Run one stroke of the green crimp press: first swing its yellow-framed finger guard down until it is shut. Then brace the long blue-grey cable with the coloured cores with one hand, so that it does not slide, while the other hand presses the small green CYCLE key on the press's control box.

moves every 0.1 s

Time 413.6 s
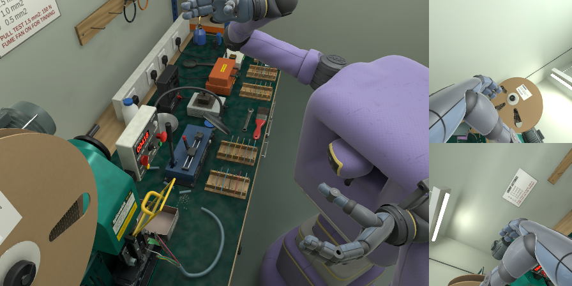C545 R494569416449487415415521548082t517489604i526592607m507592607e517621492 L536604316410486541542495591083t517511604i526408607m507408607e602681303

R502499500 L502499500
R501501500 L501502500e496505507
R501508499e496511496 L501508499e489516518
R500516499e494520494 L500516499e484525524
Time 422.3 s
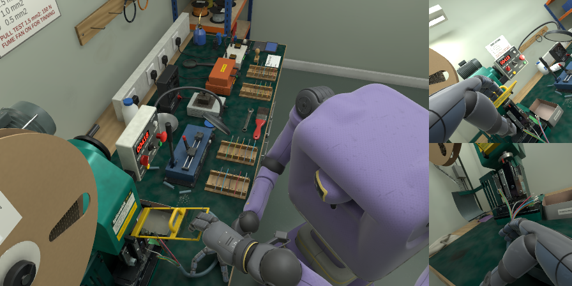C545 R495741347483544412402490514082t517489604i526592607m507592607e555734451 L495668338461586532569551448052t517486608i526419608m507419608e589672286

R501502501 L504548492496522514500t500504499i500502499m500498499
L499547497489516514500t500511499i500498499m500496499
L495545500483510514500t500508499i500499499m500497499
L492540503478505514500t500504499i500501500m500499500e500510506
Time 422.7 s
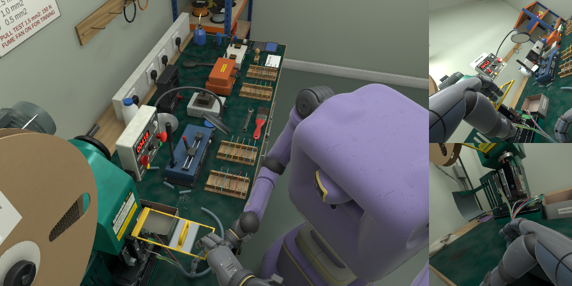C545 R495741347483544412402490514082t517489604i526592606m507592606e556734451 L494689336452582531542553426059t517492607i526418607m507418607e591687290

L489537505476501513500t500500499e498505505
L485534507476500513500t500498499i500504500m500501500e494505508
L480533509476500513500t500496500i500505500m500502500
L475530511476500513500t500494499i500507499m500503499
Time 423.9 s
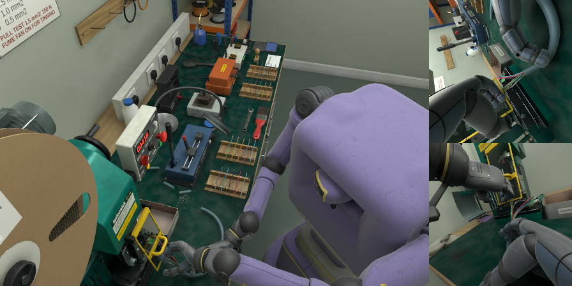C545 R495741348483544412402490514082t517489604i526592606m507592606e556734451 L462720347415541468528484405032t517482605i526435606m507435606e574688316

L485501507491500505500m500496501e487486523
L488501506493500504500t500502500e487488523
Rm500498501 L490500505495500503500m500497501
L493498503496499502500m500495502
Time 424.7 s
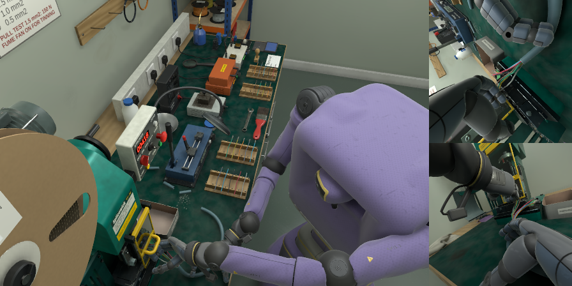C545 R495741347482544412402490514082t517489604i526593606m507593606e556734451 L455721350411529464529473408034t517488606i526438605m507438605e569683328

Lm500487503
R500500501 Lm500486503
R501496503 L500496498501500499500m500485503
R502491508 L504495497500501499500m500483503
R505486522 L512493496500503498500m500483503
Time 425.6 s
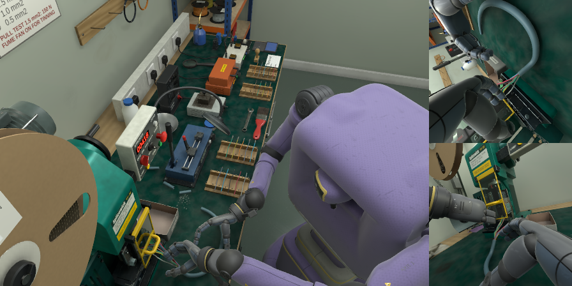C545 R496728368471548417405479521082t517489604i526592607m507592607e557733467 L468720347410536477513471405043t517488606i526429607m507429607e575682309

R496467526510513516500 L527519506500510494500
R494468522511513517500 L523524509500509495500
R493467521511513517500 L520525510499508496500
R493467520511513517500 L517525510499507496500t500496500i500503500m500502500
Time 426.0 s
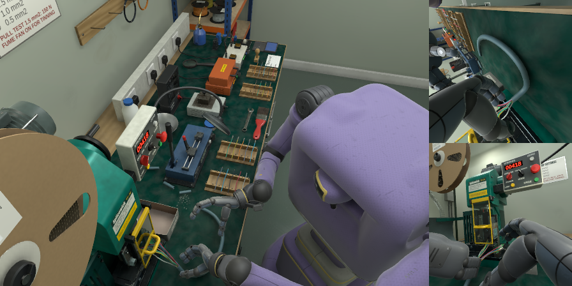C545 R492714379443549434419452534082t517489604i526592607m507592607e558734467 L477731351410543488498470405041t517488606i526432607m507432607e579685304

R493467520511513518500e493498496 L512525509500507496500t500498500i500502500
R493467520511513518500e491497497 L499520505500505497500t500497500i500503500
R493468521511514517500e491497498 L488515502m500502500
R493468521511514517500e490497498 L487510501t500497500i500503500
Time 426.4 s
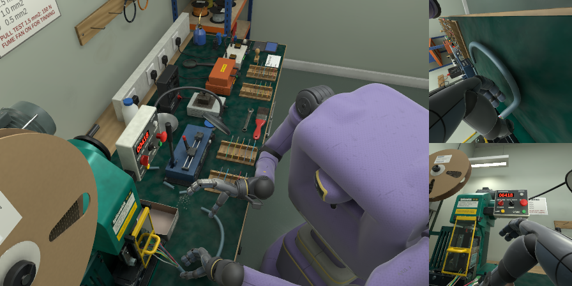C545 R488700389419540457443427538082t517489604i526592607m507592607e555733466 L475740353412546493491470405035t517485606i526434607m507434607e578691311

R492469521511513518500e488496500 L491506500t500496500i500505500m500505500
R492468520511513518500e487495502 L495502499t500496500i500505500m500505500
R492469520510513517500e486493503 L498499500500500500500t500496500i500505500m500505500
R491471520510512516500 Lt500496500i500505500m500505500
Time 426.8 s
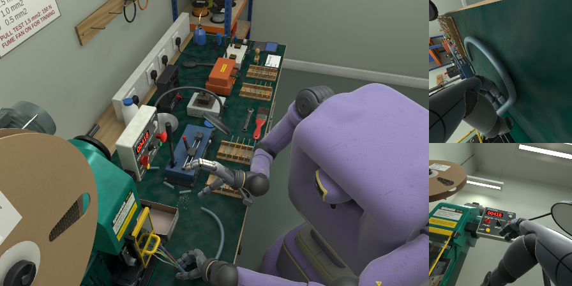C545 R484687398405522480472410533082t517489604i526592607m507592607e550730467 L472742353412546494491470405026t517481606i526440607m507440607e576693317

R490474519509511515500 Lt500496500i500505500m500505500
R489481514506508511500 L502499500t500496500i500505500m500505500
R489489509504505506500 Lt500495500i500505500m500505500
R490494506 Li500505500m500505500
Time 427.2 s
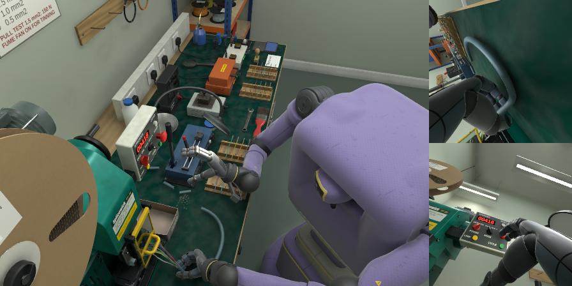C545 R479680404401511492488404527082t517489604i526592607m507592607e545727470 L472742353412546493491470405015t517476606i526446607m507446607e576693317

R491497504 Lt500495500i500505500m500505500
R494499502 Lt500495500i500506500m500499500
R497499500 Lt500495500i500506500m500498500
Lt500500499i500506500
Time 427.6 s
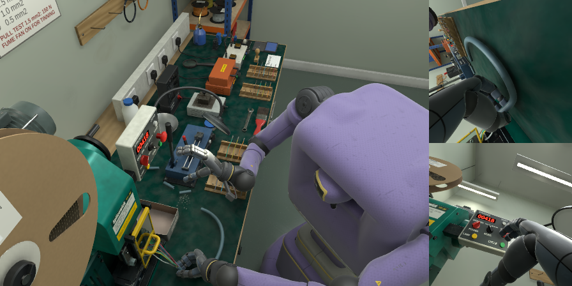C545 R476680405401511492488404527082t517489604i526592607m507592607e543727470 L472742353412546493491470405010t517473606i526448607m507448607e576693317

R501498500 L501498500t500501499
Li500507499
hold
Li500507499
Li500505499
R502499499 L502497500t500495499i500505498m500503499
Lt501491498i500508497m500505498
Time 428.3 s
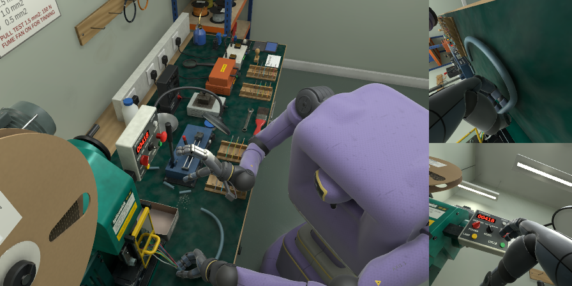C545 R476680405401511492487404527082t517489604i526592607m507592607e543727470 L472742353412546493491470405010t517475605i526449607m507449607e576693317

Lt501487497i500510496m500506498
R502499500
hold
Lt501488496
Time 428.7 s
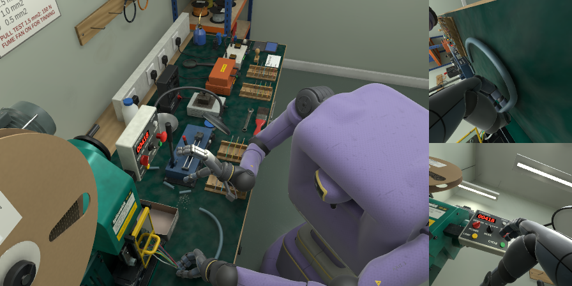C545 R476680405401511492487404527082t517489604i526592607m507592607e544727470 L472742353412546493491470405007t517473605i526450607m507450607e576693317

Li500509496
R498497501
R494496503
R486495506
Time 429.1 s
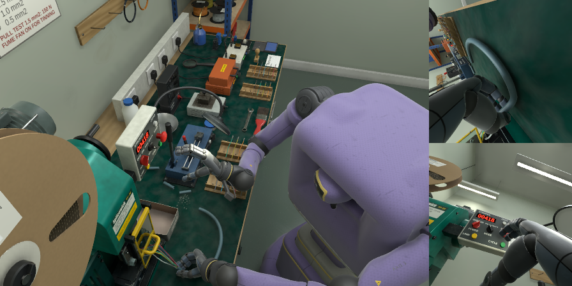C545 R474679406401511492487405527082t517489604i526592607m507592607e543726471 L472742353412546493491470405007t517473605i526450607m507450607e576693317

R479495509500499500500
R480495509e488491507
R486496506
R490497504 L503498499
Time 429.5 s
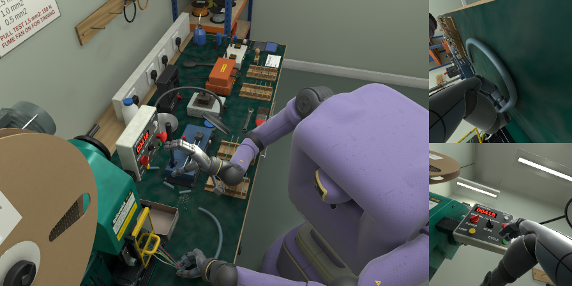C545 R466678409401511491487404527082t517489604i526592607m507592607e539723473 L472742353412546493491470405007t517473605i526450607m507450607e576693317

R493498503
R495498502
R497498501
R498499501
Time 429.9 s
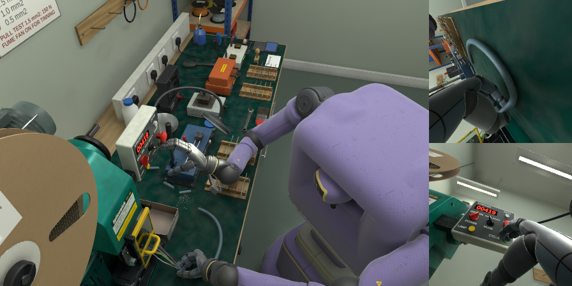C545 R464678410401510491488404526082t517489604i526592607m507592607e538722474 L472742353412546493491470405007t517473605i526450607m507450607e576693317

hold
hold
R501499500 Lt500490497
R505499499 Lt500495499i500504498m500502499
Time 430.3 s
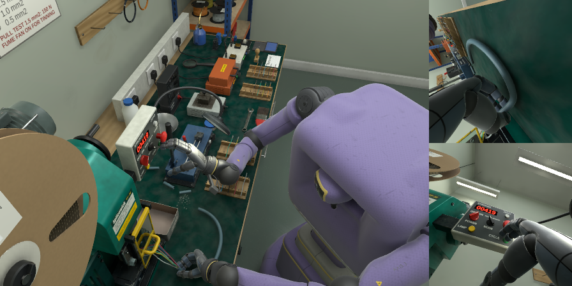C545 R464678410401510491488404526082t517489604i526592606m507592606e538722474 L472742353412546493491470405007t517473605i526450607m507450607e576693317

R511499497 Lt500501500i500499500m500499500
R518499495
R524502492499500496500 Lt500503500i500497500m500497500
R526506490498500493500 L503497500t500500499i500499500m500499500
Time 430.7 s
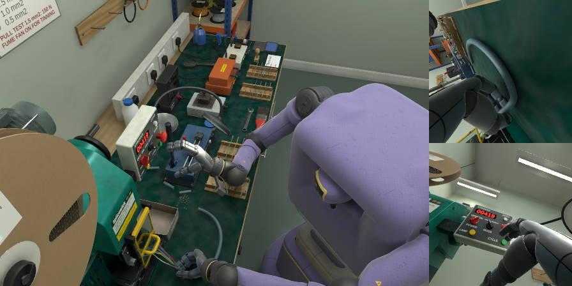C545 R470679408401513491485405527082t517489604i526592606m507592606e541725472 L472742353412546493491470405011t517475605i526449607m507449607e576693317

R524509489497500490500e511510486 L505496500t500504500i500496500m500495500
R521511489497500487500e510509483 L509494501t500515500i500482500m500482500
R519512490496500486500 L515490501t500527501i500473500m500475500
R518511490496500486500 L521486501t500532499i500465499m500466500
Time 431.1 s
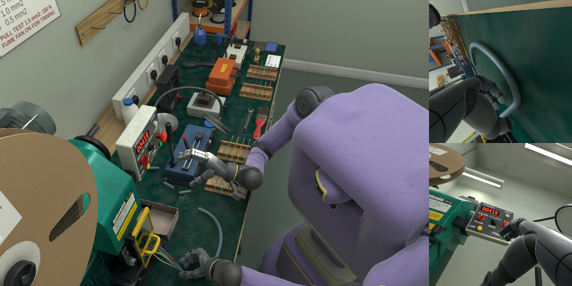C545 R479684403405530490468411532082t517489604i526592606m507592606e547729465 L476740353412546493491470405038t517487606i526434607m507434607e578691311

R515509492497500488500 L526481499i500474499m500474499e510482467
R512508493498500491500 L528477498
R508507494498500493500 L526475496
R505504496498500495500 L522475496
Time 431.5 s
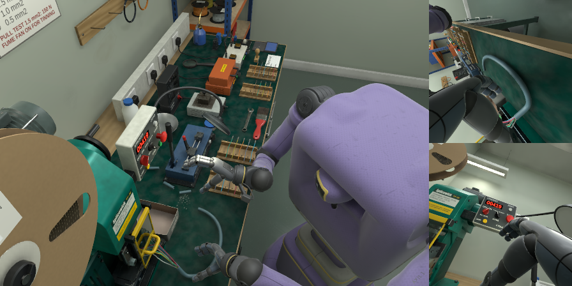C545 R484688401410543489456417535082t517489604i526592606m507592606e550732459 L487731352411546493492470405083t517510604i526409607m507409607e583683297

L515480497
L510487498
L506492499
L503496500
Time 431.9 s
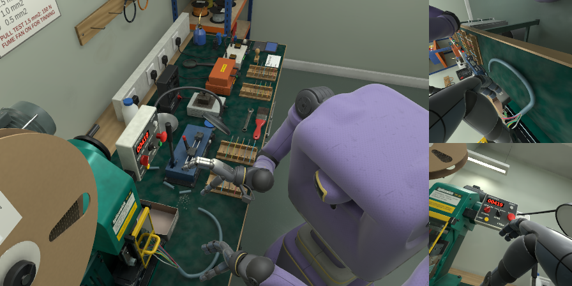C545 R485689400411545488454419536082t517489604i526592606m507592606e551732458 L491725350412546493492470405083t517511604i526408607m507408607e586680292

R502499500
hold
R501499500
hold
L501499502
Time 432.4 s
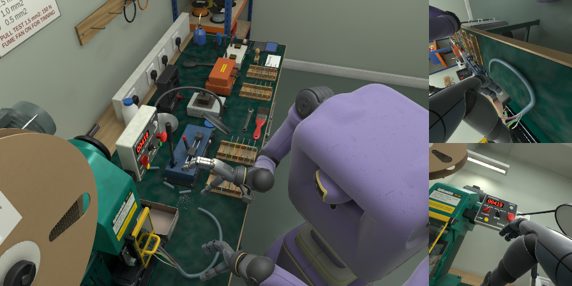C545 R485689400411545488454419536082t517489604i526592606m507592606e551732458 L491725350412546493492470405083t517511604i526408607m507408607e586680292

R500499501 L501500502
hold
R501499501
hold
